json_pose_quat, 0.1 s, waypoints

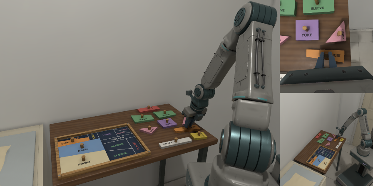R 90 -459 32, 16 -31 -94, -89 -45 0, 14. Base. Camera 340 449 554, 0 -93 -36, -100 -1 2
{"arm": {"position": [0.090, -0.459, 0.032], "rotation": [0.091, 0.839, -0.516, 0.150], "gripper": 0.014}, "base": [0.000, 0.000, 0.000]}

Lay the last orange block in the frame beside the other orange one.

{"arm": {"position": [0.093, -0.458, 0.054], "rotation": [0.092, 0.839, -0.516, 0.146], "gripper": 0.000}}
